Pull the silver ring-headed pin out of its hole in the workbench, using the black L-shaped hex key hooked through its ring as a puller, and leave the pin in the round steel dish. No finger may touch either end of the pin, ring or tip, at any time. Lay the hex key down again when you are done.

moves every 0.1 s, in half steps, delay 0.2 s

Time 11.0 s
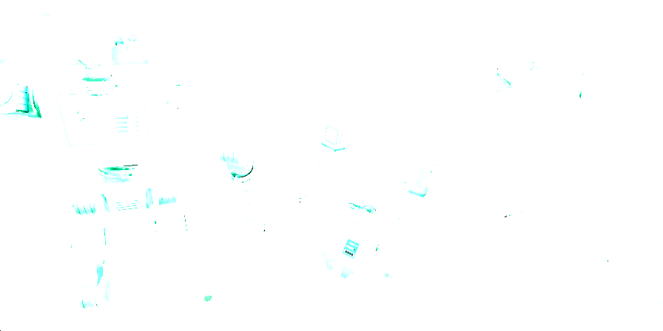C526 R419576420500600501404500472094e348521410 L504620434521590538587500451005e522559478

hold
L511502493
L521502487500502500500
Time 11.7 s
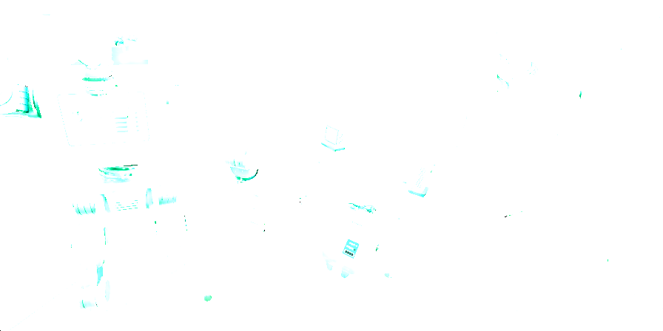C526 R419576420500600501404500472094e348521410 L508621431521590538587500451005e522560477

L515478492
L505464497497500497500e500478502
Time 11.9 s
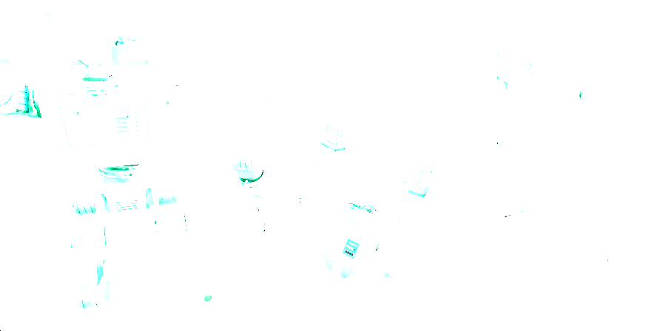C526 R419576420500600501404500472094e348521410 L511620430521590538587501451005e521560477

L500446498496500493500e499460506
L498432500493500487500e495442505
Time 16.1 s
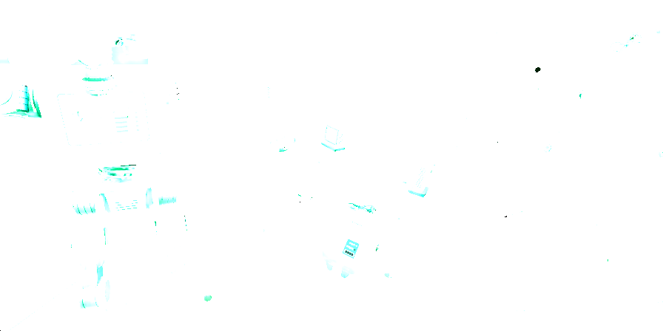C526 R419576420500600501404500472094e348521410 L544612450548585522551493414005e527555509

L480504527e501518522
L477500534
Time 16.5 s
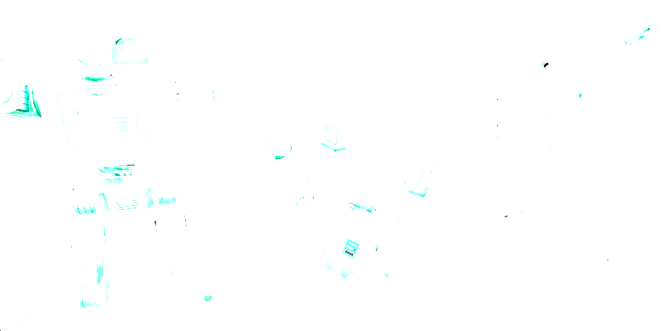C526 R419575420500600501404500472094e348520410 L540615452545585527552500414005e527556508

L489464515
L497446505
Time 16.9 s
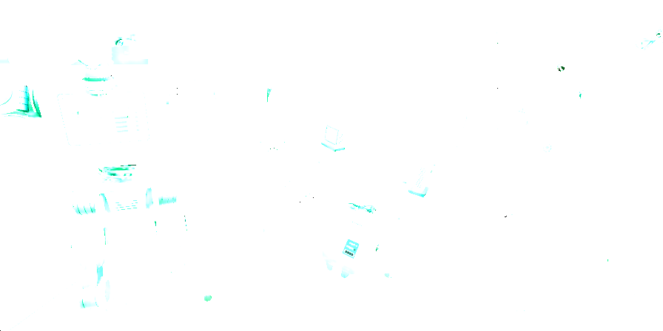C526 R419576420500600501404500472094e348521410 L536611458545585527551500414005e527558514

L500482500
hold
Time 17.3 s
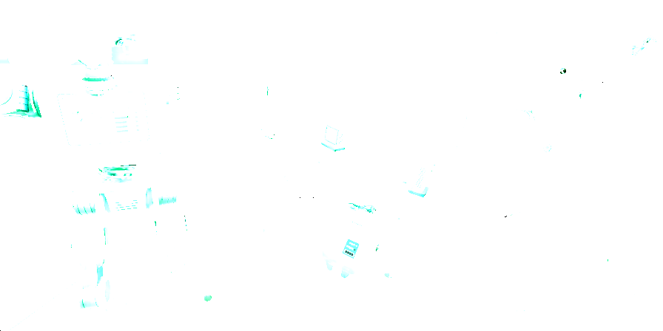C526 R419576420500600501404500472094e348521410 L536603458545585527551500414005e526557514

L510498498498500499500
L519492495495500497500
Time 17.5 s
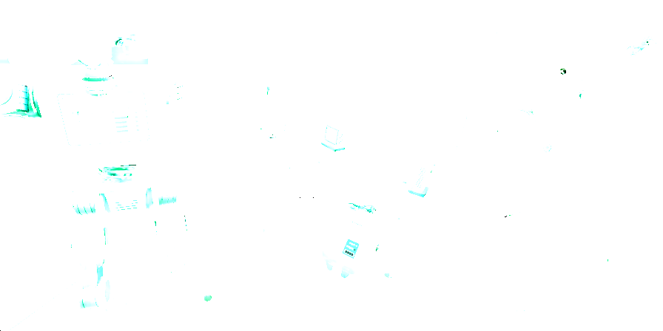C526 R419576420500600501404500472094e348521410 L536603458545585527551500414005e526557514

L525482494490500494500
L530474495488500493500
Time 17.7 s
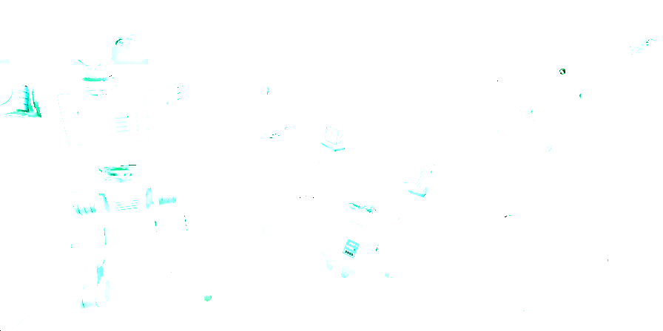C526 R419576420500600501404500472094e348521410 L537603458545585527551500414005e526557515

L541480498488500493500
L554490502490500494500
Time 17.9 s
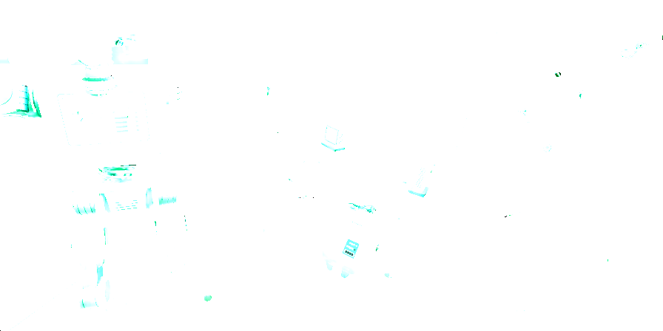C526 R419576420500600501404500472094e348521410 L540601458547585524551496414005e526558516

L561498504492500494500
L563502506492500494500
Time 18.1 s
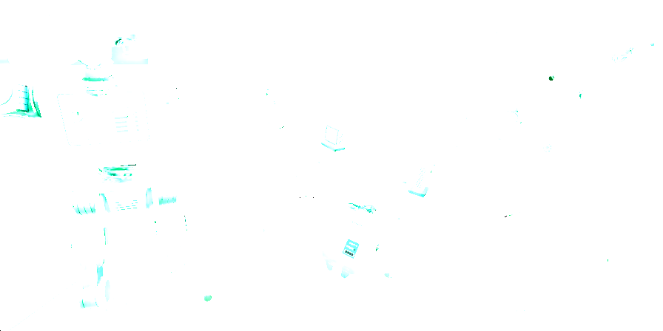C526 R419576420500600501404500472094e348521410 L544599457549585520551490415005e526559518

L554506503495502495500
L540510503495502497500
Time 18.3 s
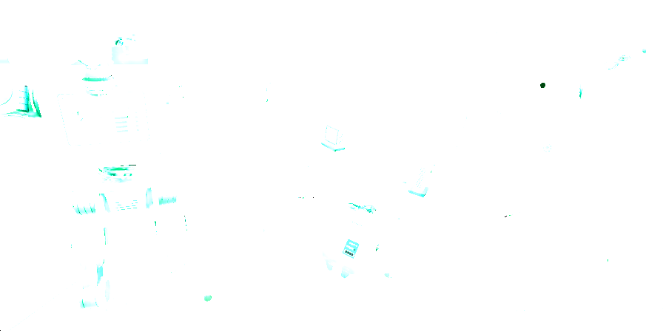C526 R419576420500600501404500472094e348521410 L551599457550585517551487415005e526560520

L521516501
L501520498
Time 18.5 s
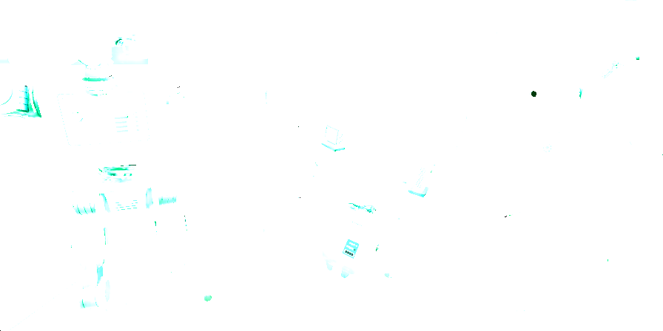C526 R419576420500600501404500472094e348521410 L556599458552584515551484415005e525561521

L486518491
L476512485
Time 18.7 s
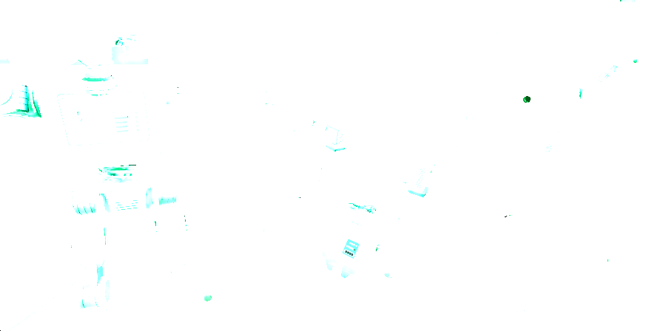C526 R419576420500600501404500472094e348521410 L559601458552584514550482415005e525562522

L469510481
L464510478
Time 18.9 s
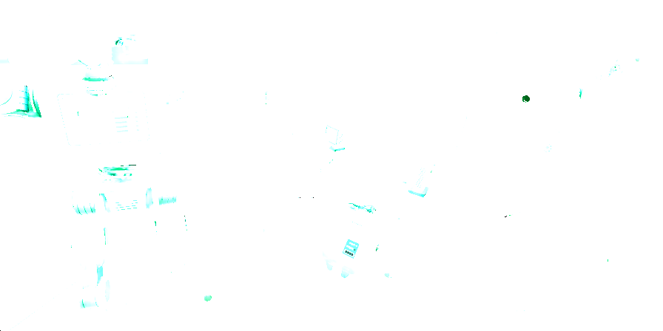C526 R419576420500600501404500472094e348521410 L559603458553584514550482415005e525561522

L463516476505500503500
L465522475510500506500
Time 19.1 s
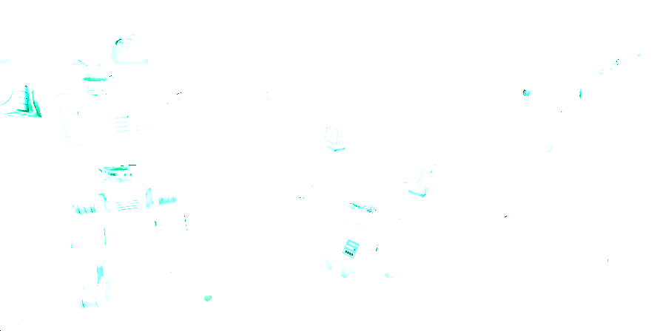C526 R419576420500600501404500472094e348521410 L556604456553584514550482415005e526561520

L470528478514498509500e503476446
L475530481519500512500e502474440
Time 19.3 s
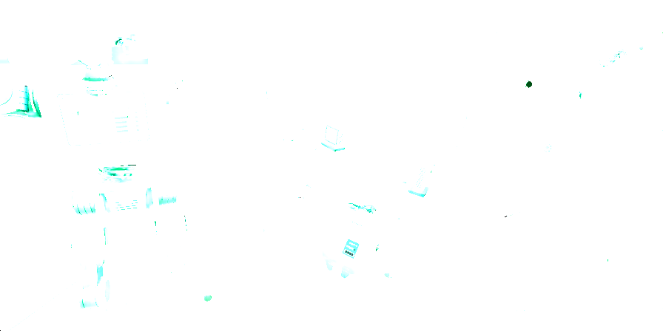C526 R419576420500600501404500472094e348521410 L551606453552584515550484415005e526559517

L484530483522500513500
L489530488522500513500
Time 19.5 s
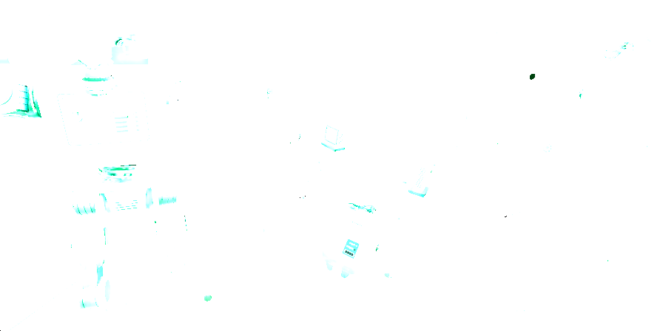C526 R419576420500600501404500472094e348521410 L547609450549585520551490415005e527557511

L496524493517500512500
L501516496513500509500
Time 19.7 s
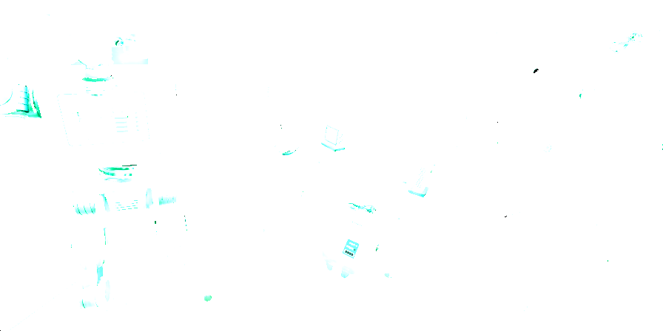C526 R419576420500600501404500472094e348521410 L545612448545585527551500414005e527554505

L500508498508500506500
hold
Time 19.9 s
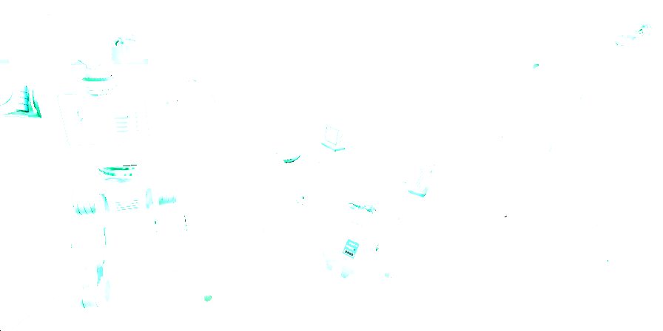C526 R419576420500600501404500472094e348521410 L545615447541585533551509414005e526554500

hold
hold
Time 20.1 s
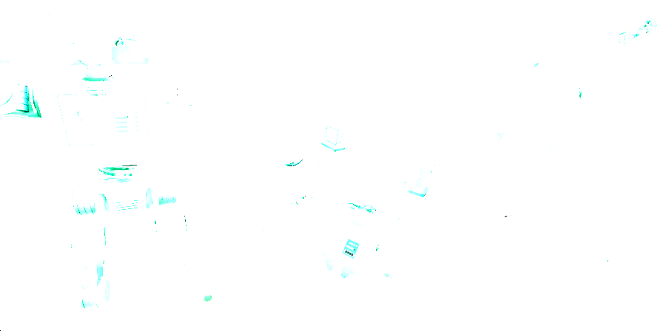C526 R419576420500600501404500472094e348521410 L545616447539585536551513415005e526553498

L500498502507500502500
L498496507514500507500
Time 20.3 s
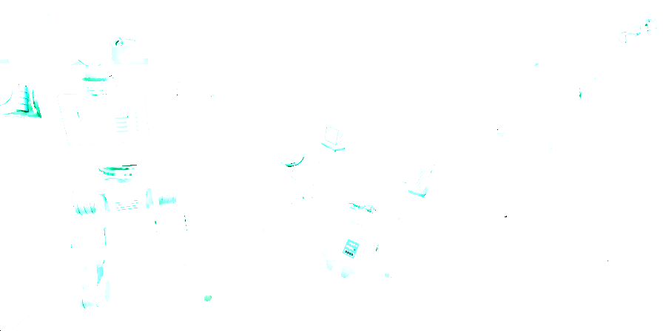C526 R419576420500600501404500472094e348521410 L545616447539585536551513415005e526553498

L493494512522500513500
L490490517527500516500
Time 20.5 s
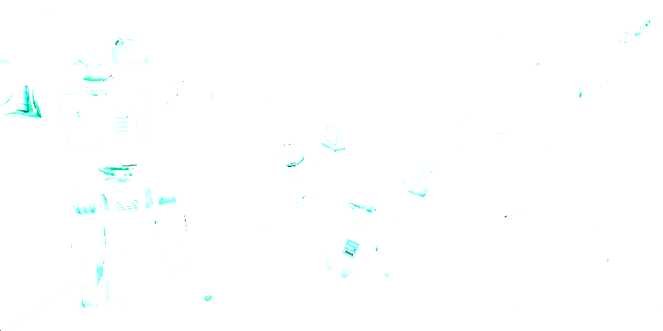C526 R419576420500600501404500472094e348521410 L545616447538584538551515415005e526553497

L483484525522500513500
L481480531514500507500
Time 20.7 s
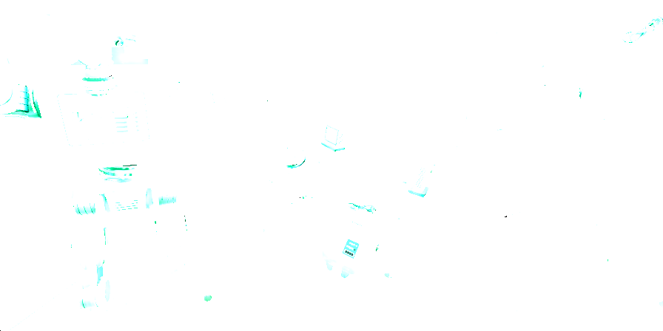C526 R419576420500600501404500472094e348521410 L544615449534583544550524416005e526553495

L480470529500498500500
L482462521490498494500
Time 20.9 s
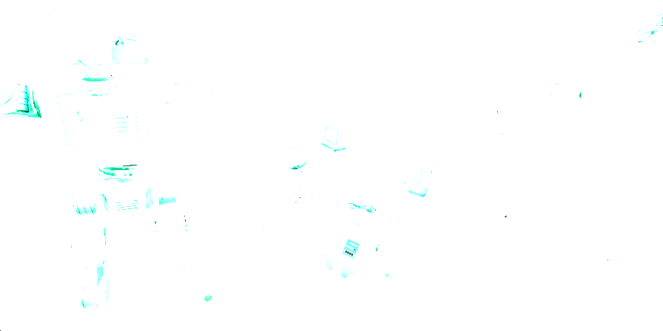C526 R419576420500600501404500472094e348521410 L542614451530580551548534419005e525553493

L489464513488500493500
L493474506490500494500
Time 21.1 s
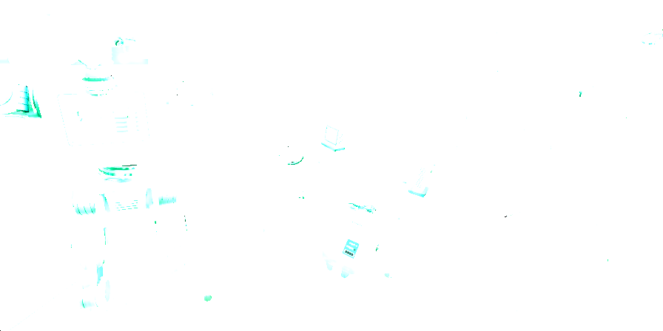C526 R419576420500600501404500472094e348521410 L540611454530580552548534419005e526552497

L498486500
hold
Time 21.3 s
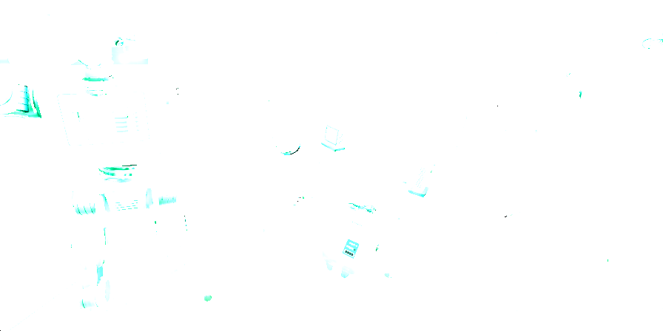C526 R419576420500600501404500472094e348521410 L539607456532582548549529418005e526553501

hold
hold
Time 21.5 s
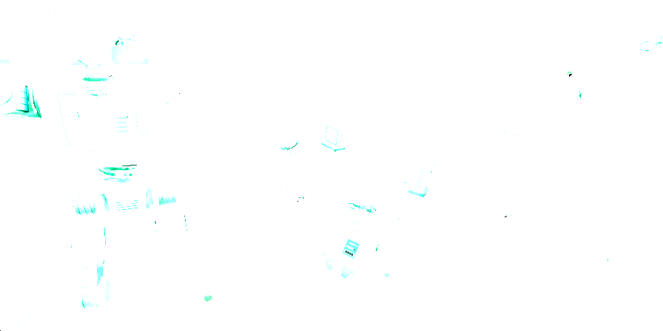C526 R419576420500600501404500472094e348521410 L539605456533582546549527417005e526553502

L493502489498498500500
L488502476495494503500
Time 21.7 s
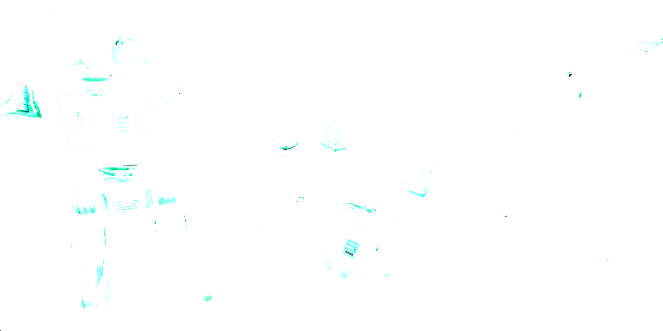C526 R419576420500600501404500472094e348521410 L539605456533582547549527417005e526552502

L479504454489488505500
L470506433485484508500e491480447
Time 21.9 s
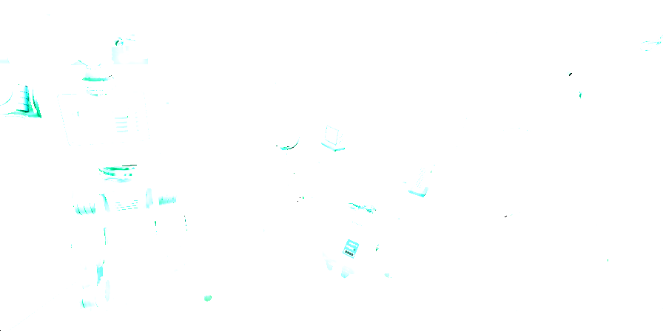C526 R419576420500600501404500472094e348521410 L538605455533582546550527418005e526552501

L462510417483482508500
L458510409480478509500
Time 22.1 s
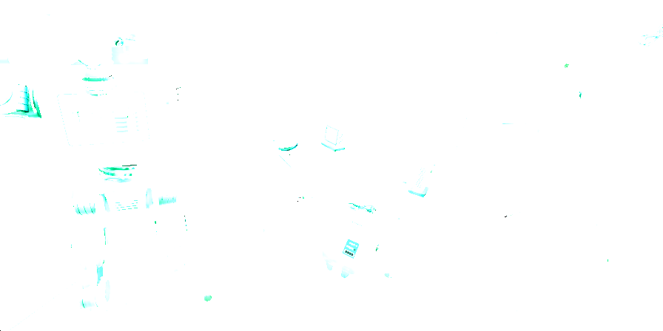C526 R419576420500600501404500472094e348521410 L536605451529585545553524419005e526551498

L455510406478478509500
L456510404477478508500
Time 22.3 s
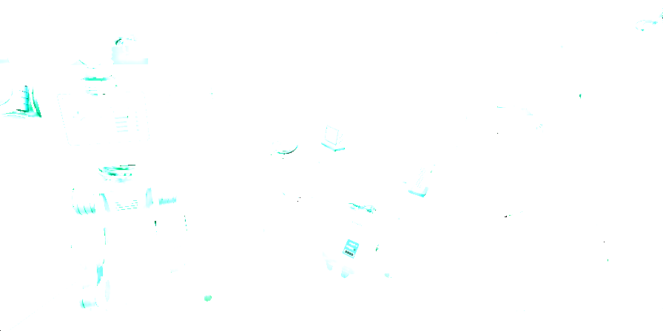C526 R419575420500600500404500472094e348521410 L533606445525587543556523421005e525549491

L457510405479480507500
L454510404479480507500
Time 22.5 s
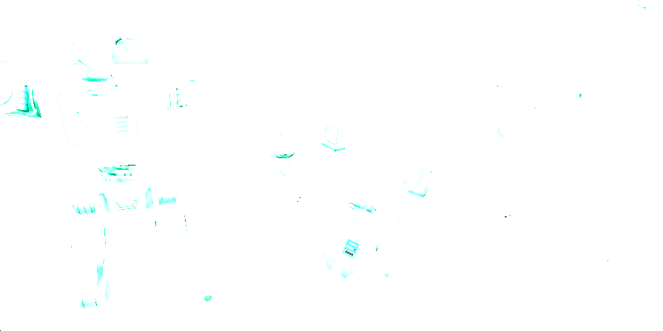C526 R419576420500600500404500472094e348521410 L527607432517592536564518425005e523548484

L454510404477480506500
L454512404476480504500
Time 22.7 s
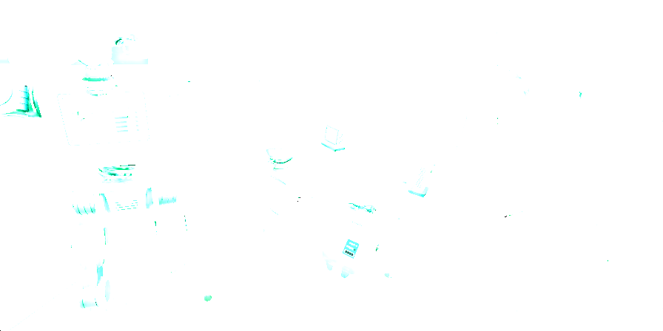C526 R419576420500600500404500472094e348521410 L522608422511595530569515429005e520549477

L454510404476482504500e466500442
L454512402478482503500
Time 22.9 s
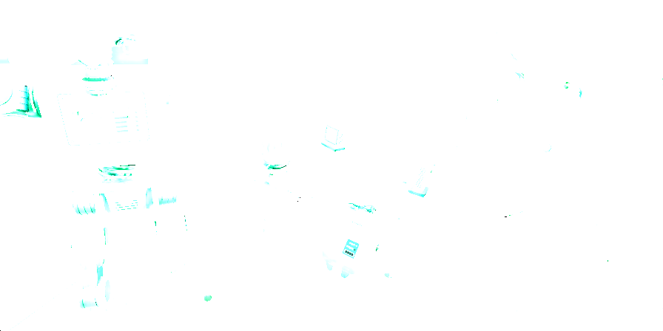C526 R419576420500600500404500472094e348521410 L517609411507597523574511434005e517549470

L456516404478482503500
L461526413478484503500
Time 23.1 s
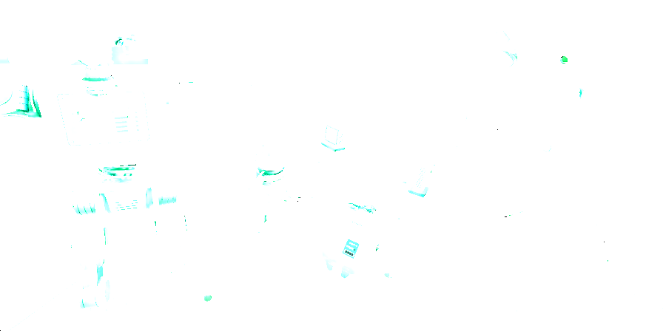C526 R419576420500600500404500472094e348521410 L511611401503599516578507438005e513550464

L473542437484490502500
L482558461490494500500
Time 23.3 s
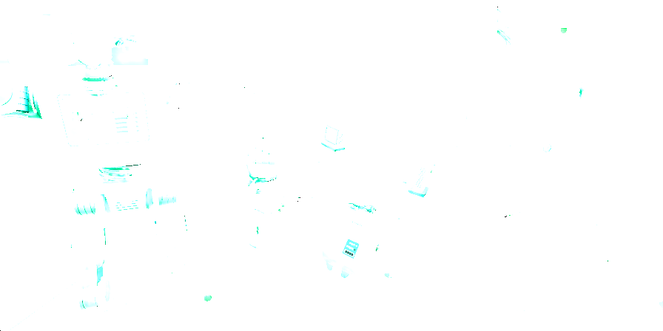C526 R419576420500600501404500472094e348521410 L506612390501600508583504444005e508551457

L493562481
L499556496
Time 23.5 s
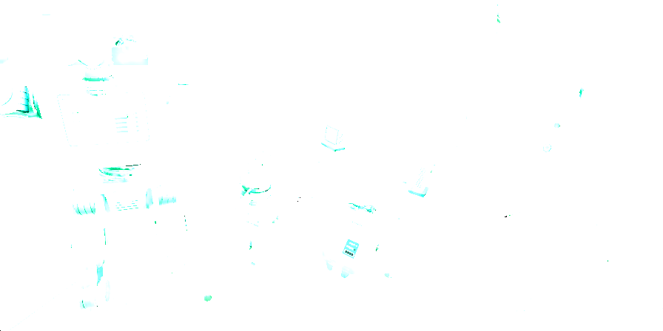C526 R419576420500600500404500472094e348521410 L503616383500600502585502447005e505554453

L500540502500500498500
L500524502500500498531
